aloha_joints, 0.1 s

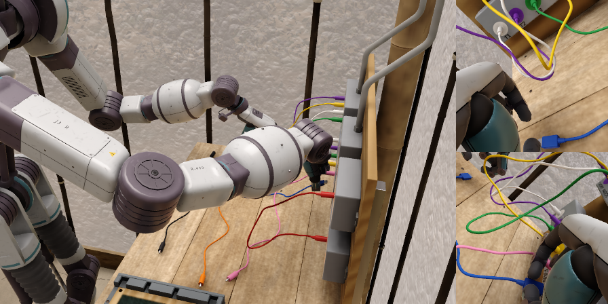R joints 71 23 -76 70 82 -43 -41, 819 35 112, 25 2 -97, 26 96 8, 3, tips 27 40 134, 30 71 136, 9 56 78. L joints 18 26 -8 103 19 -70 6, 671 321 45, 7 9 -99, -99 10 -7, 14, tips 24 -34 133, 26 -83 135, 9 -54 93. Torso joints 568. Base. Camera 571 -1038 872, -1 85 -52, 100 2 0
[0.315, 0.459, -0.140, 1.803, 0.329, -1.213, 0.113, 0.12, 0.024, -0.034, 0.133, 0.026, -0.083, 0.135, 0.009, -0.054, 0.093, 1.245, 0.406, -1.321, 1.215, 1.424, -0.759, -0.719, 0.02, 0.027, 0.040, 0.134, 0.030, 0.071, 0.136, 0.009, 0.056, 0.078, 0.568, 0.000, 0.000, 0.000]

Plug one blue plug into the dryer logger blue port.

[0.315, 0.459, -0.140, 1.804, 0.329, -1.213, 0.113, 0.12, 0.024, -0.034, 0.133, 0.026, -0.083, 0.136, 0.009, -0.055, 0.092, 1.245, 0.406, -1.321, 1.215, 1.424, -0.759, -0.719, 0.00, 0.028, 0.058, 0.124, 0.030, 0.055, 0.126, 0.009, 0.056, 0.078, 0.568, 0.000, 0.000, 0.000]
